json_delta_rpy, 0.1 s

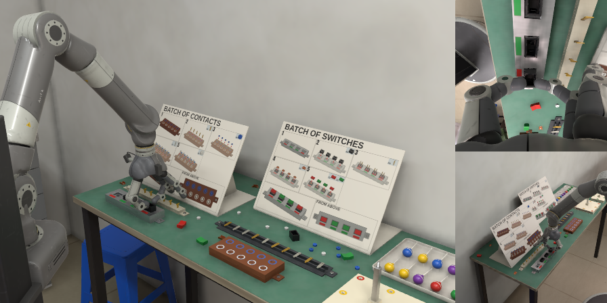R 498 -223 43, 3 -2 -100, 78 -63 4, 14, tips 0 -21 157, 30 111 168, 0 16 160, -30 111 168. Base. Camera -936 -588 760, 93 8 -35, 8 -100 -1

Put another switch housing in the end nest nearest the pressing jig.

{"arm": {"position": {"x": 0.0, "y": 0.2, "z": -1.4}, "grip": 0.00}}
